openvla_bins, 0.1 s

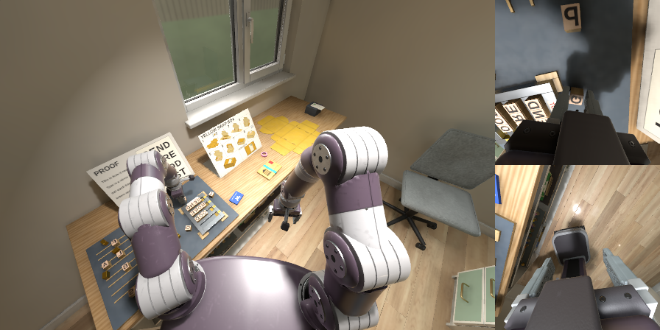R 147 229 700, 0 67 74, 100 6 -5, 94. L -362 189 919, 0 67 74, -38 -69 62, 31. Base. Camera 853, 0 -67 -74

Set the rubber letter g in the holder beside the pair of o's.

128 128 128 128 128 128 255 130 127 129 128 128 128 84 128 128 128
